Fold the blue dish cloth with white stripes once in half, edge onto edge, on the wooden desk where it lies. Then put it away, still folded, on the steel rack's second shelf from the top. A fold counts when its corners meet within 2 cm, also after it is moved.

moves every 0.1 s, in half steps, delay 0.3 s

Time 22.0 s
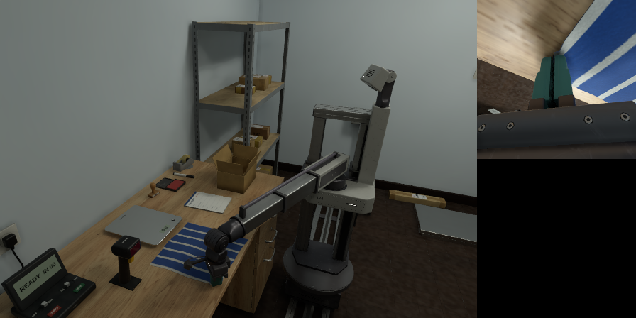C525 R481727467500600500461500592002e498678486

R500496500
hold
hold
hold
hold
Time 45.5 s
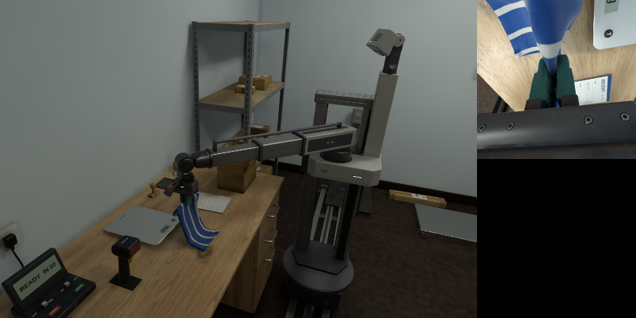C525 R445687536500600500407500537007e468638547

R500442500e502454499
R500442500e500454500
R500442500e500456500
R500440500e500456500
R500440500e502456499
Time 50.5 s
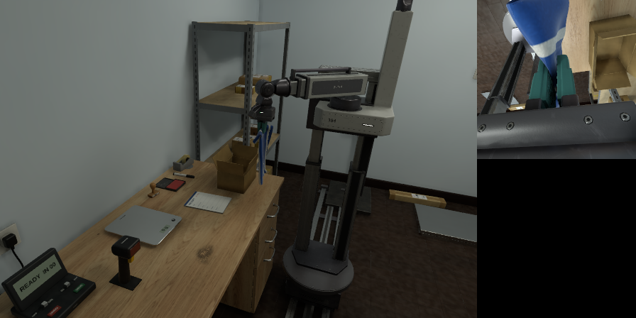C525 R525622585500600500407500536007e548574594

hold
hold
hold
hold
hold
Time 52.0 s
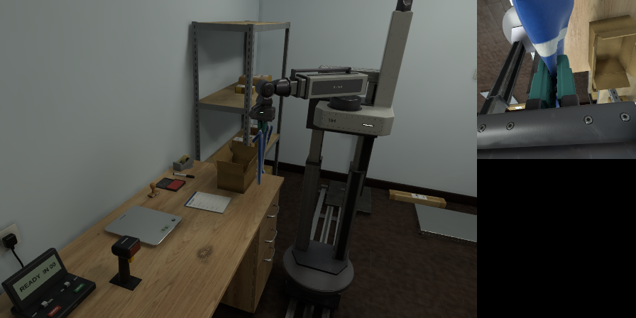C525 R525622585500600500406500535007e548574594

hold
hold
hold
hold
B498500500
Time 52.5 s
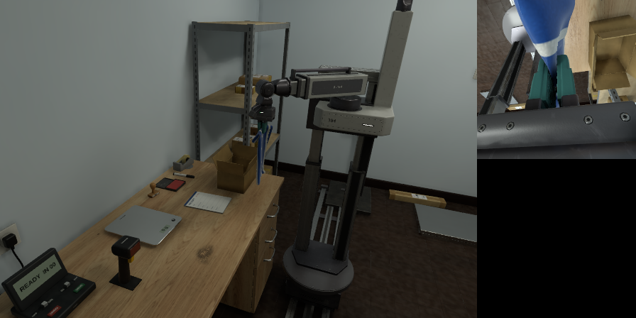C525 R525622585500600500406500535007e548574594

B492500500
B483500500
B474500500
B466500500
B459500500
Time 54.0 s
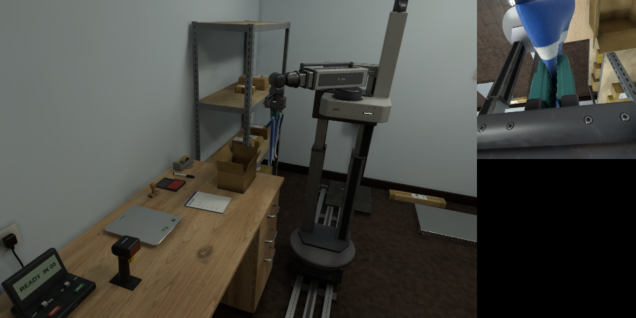C525 R544622638500600500406500535007e568574647

B439500500
B445500500
B450500500
B456500500
B464500500
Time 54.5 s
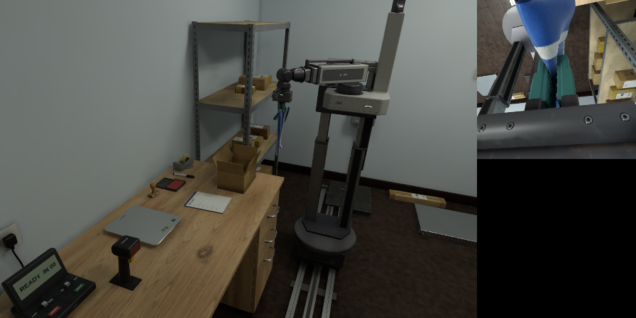C525 R558622675500600500406500535007e583574686

B472500500
B480500500
B489500500
hold
hold
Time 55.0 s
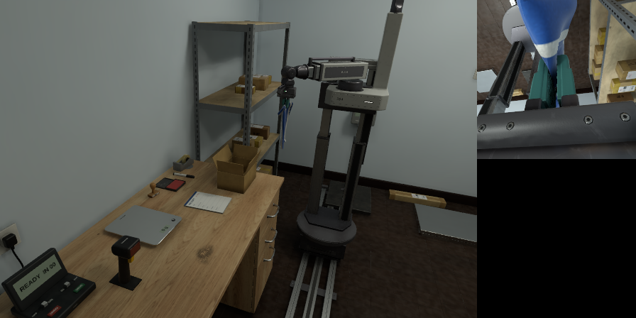C525 R565622693500600500406500535007e589574702

hold
hold
hold
hold
hold
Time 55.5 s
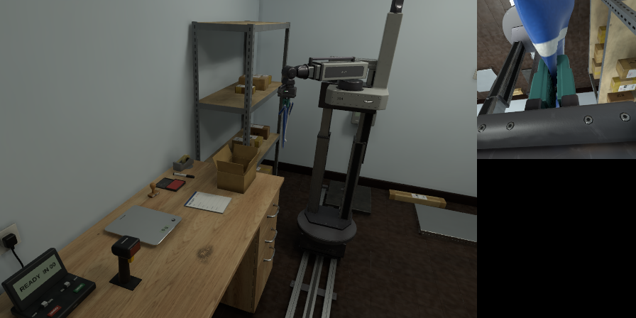C525 R566622695500600500406500535007e589574704

hold
hold
hold
hold
hold
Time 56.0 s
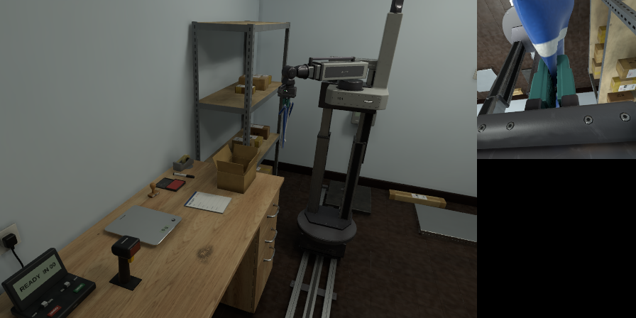C525 R566622696500600500406500535007e590574705

R496500521
R492500547
R487500577
R483500598
R481500605
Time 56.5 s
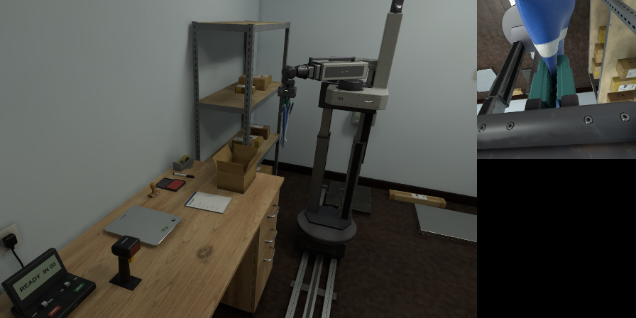C525 R566622699500600500406500535007e589574708

R482500609
R485500606
R487500610
R492500611
R497500609
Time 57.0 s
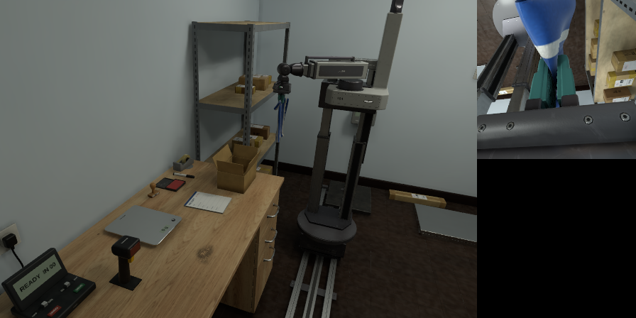C525 R561622722500600500406500535007e586574725

R503500607
R507500609
R506500610
R502500611
R485500604
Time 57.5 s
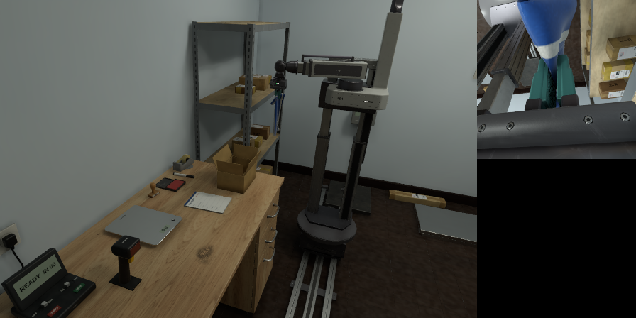C525 R560622753500600499406500535007e585574751

R463500598
R434500581
R413500564
R403500552
R400500544
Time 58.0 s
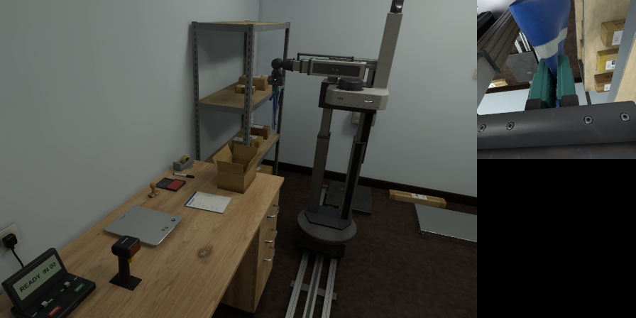C525 R557622778500600499406500535007e581574769

R399500540
R397500538
R397500538
R399500540
R400500538
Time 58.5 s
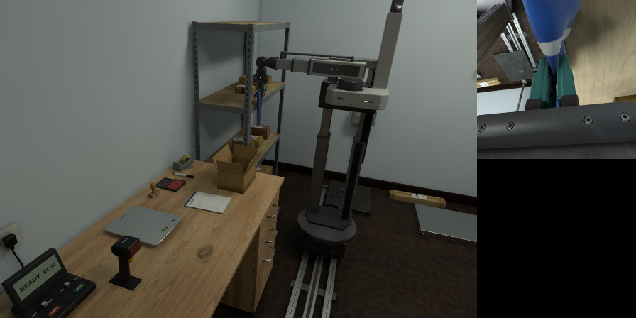C525 R533622792500600500406500535007e555574782

R399500537
R399500537
R402500537
R420500531
R443500522
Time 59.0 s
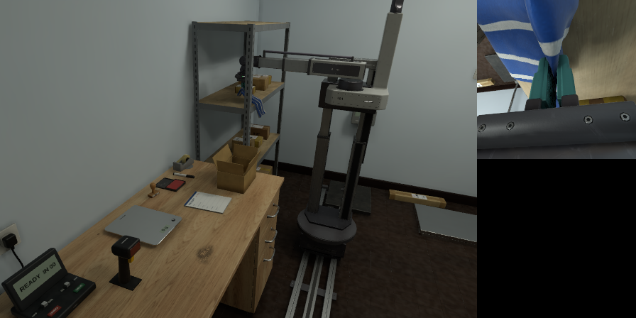C525 R505622802500600500406500535007e528574792

R470500511
hold
R500500500
hold
hold
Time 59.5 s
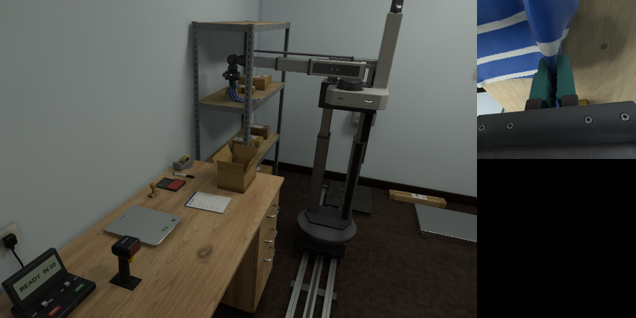C525 R487622809500600500406500535007e510574799

hold
hold
hold
hold
hold
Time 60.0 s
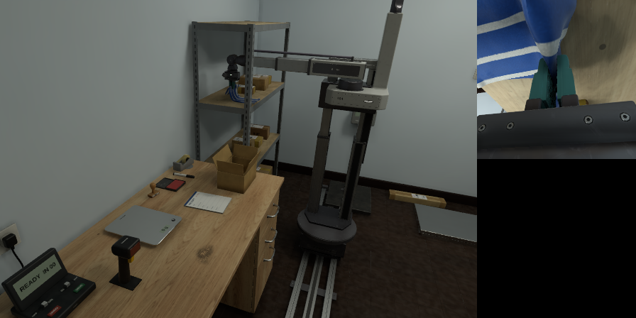C525 R487622809500600500406500535007e510574799

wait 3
R500506500e498506501
R500522500e498522501
R500540500e498538501
R500550500e498546501
R500552500e498546501
R500546500e498546501
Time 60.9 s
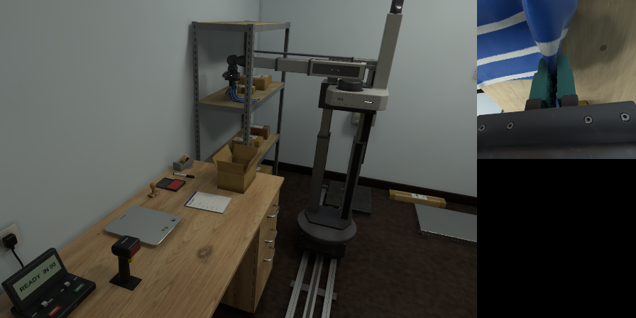C525 R487624809500600500406500535007e510575799

R500534500e498534501
hold
hold
hold
hold
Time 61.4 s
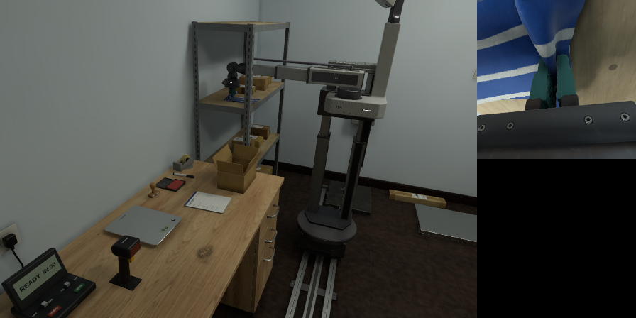C525 R487636809500600500406500535007e510588799

R487500506499500498500
R473500511
R455500518
R443500522
R437500524
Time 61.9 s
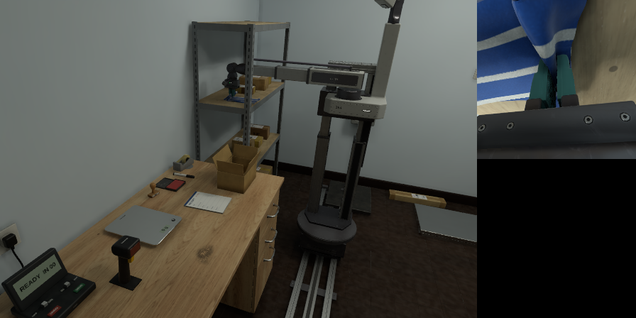C525 R486636809500600500406500535007e509587800

R439500523
R451500519
R466500515
R482500507
R494500502
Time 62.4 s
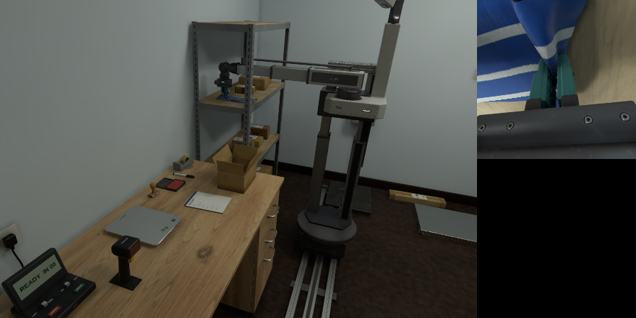C525 R470636815501600500406501535007e492587806

hold
hold
hold
hold
hold
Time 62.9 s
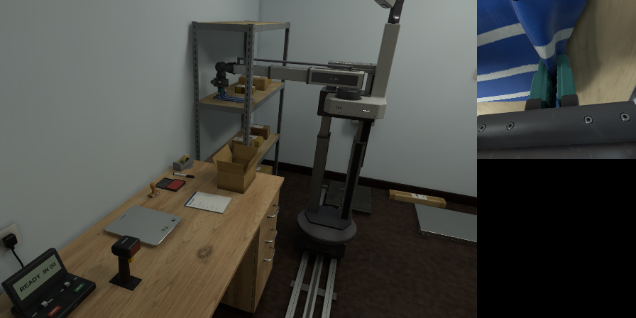C525 R467636816501600500406501535007e490587807

hold
R500504500
R500512500e500512500
R500518500e500518500
R500514500e500514500
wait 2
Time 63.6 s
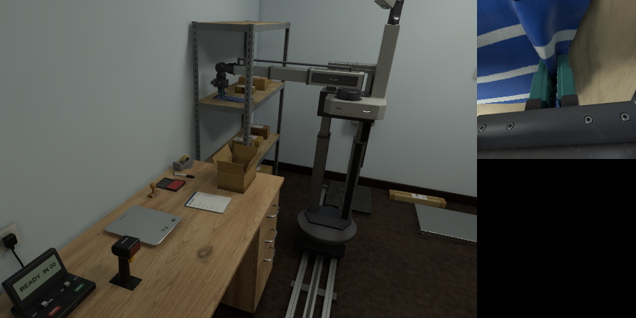C525 R467638816500600500406500535007e490588807

R500500500500500500523
hold
hold
R500500500
hold
hold
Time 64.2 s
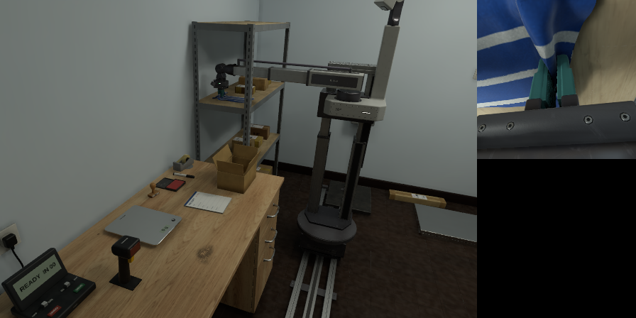C525 R467639816500600500406500535013e490590807

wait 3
R500498500
R500488500e500488500
R500472500e500472500
R500458500e500460500
R500450500e500454500
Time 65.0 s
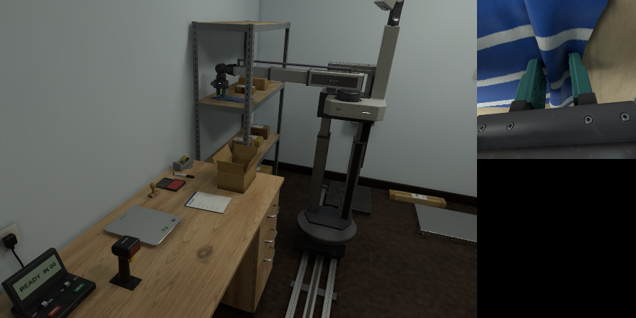C525 R467639816500600500406500535030e490590807

R500454500e500454500
R500466500e500466500
hold
hold
R502502503
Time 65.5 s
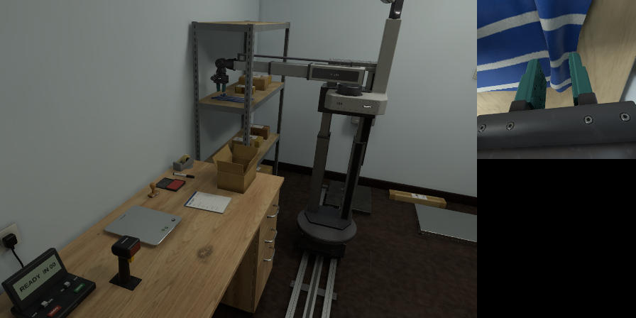C525 R467629816500600500406500535030e490580807

R518500513
R537500527
R559500545
R572500555
R567500552
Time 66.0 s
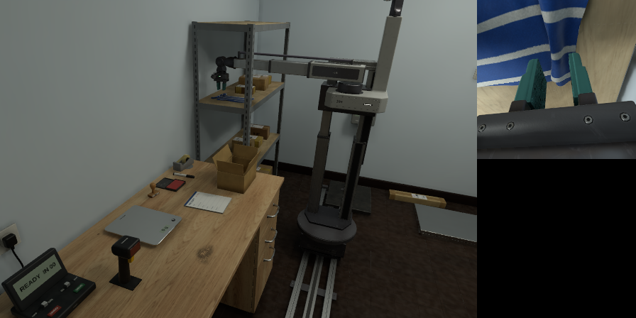C525 R470627818500600500406500535030e494578810

R550500537501500502500
R525500519
hold
hold
hold
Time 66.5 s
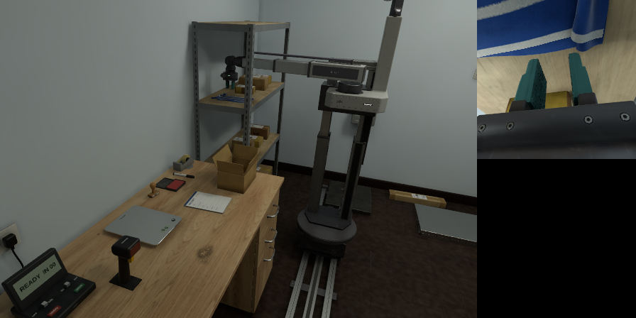C525 R484627829500600500406500535030e506578818

R521500491500504500500
R546500484500506500500
R574500474500508500500
R592500465499510498500
R603500462499512498500
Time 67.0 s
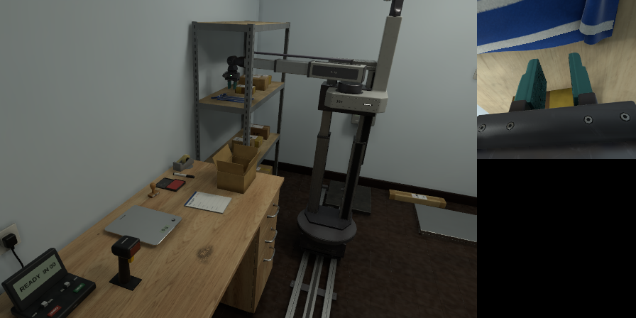C525 R489627829499600500407499537030e512578817

R604500461500512500500
R603500462502512499500
R604500463500512497500
R602500465499512498500
R603500462499512498500
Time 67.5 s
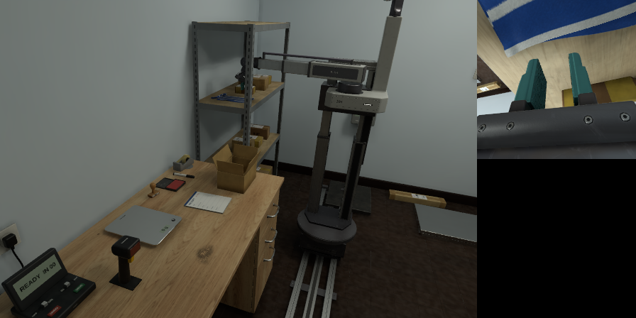C525 R513627820499600500411499545030e532578809

R603500462500512500500
R598500463500512500500
R580500469499508498500
R558500480499506498500
R530500489
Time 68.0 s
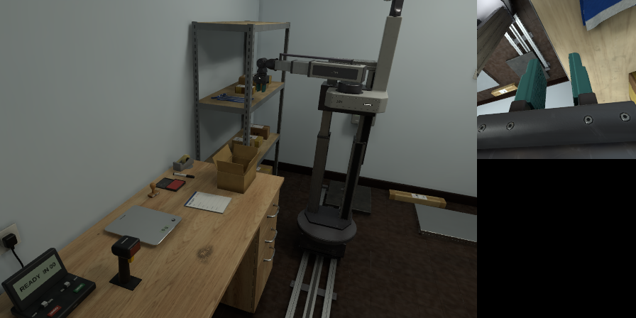C525 R540627810500600500417500555030e559578798

hold
hold
R498500501
hold
hold
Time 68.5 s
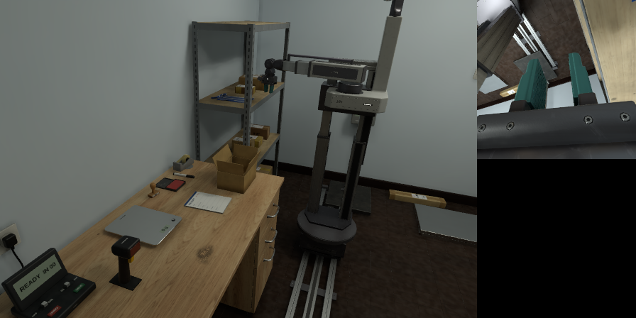C525 R551627806500600500419500558030e572578793

hold
hold
hold
hold
hold
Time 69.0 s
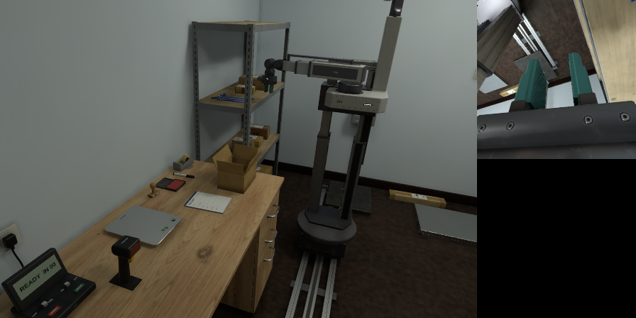C525 R551627806500600500419500558030e572578793

hold
hold
hold
hold
hold
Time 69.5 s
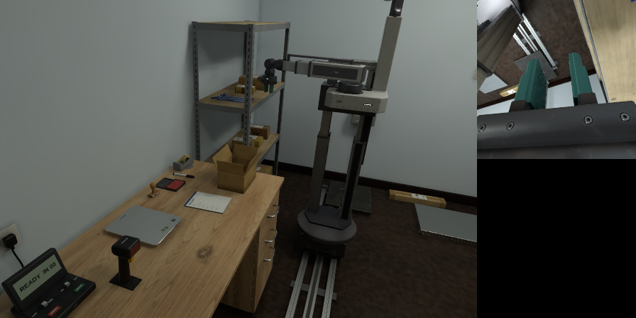C525 R551627806500600500419500558030e572578793

done
